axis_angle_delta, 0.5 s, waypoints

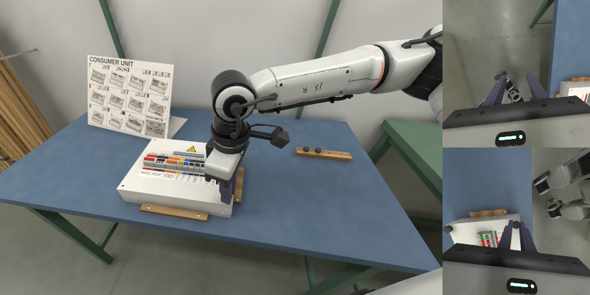R 385 -118 96, 0 0 -100, -76 65 0, 18. L 360 353 163, 0 0 -100, 92 -38 0, 55. Base. Camera 150 -25 474, 71 -23 -67, -30 -95 0

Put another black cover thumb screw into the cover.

right position: 0.0 -0.1 -0.4; gripper: 0.0
left position: 0.0 0.0 0.0
base: 0.0 0.0 0.0
